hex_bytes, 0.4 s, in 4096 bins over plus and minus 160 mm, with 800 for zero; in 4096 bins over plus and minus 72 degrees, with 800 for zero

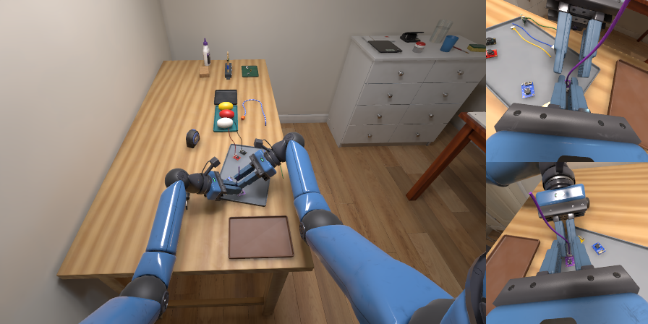R -10 632 523, -80 51 -31, -36 -1 93, 26. L -23 669 518, 79 54 29, 35 -1 -94, 11. Camera 707, 0 72 70, 100 0 0

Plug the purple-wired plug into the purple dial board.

8007FE7FF800800800B8D7FB7FE807800800800ED5
